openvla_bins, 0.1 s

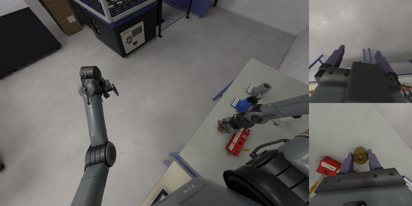R 487 182 743, 0 43 90, -10 -90 43, 43. L -292 -43 662, 0 43 90, 89 -41 19, 94. Camera 800, 0 -43 -90

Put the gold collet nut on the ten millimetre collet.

141 113 121 127 127 125 90 128 128 128 128 128 128 255
